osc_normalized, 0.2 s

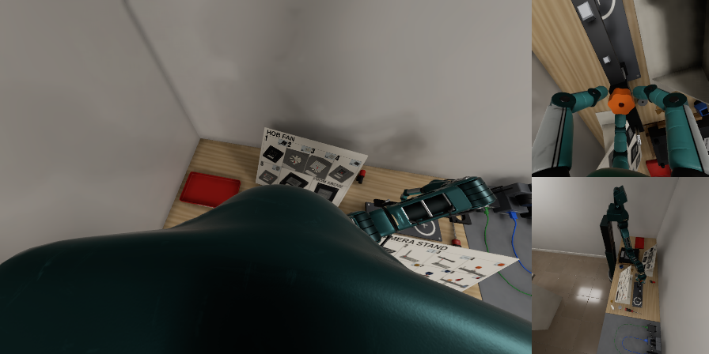R 348 -492 1065, 1 0 -100, -64 77 0, 43, tips 0 -31 153, 26 15 152, -25 15 152. Base. Camera 89 10 1691, 40 7 -91, 17 -99 0

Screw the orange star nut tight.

[0.001, 0.006, -0.001, -0.001, 0.000, 0.284, 0.38, 0.000, 0.000, 0.000, 0.000, 0.000, 0.000, -0.005, 0.006, -0.002, 0.000, 0.000, 0.000]
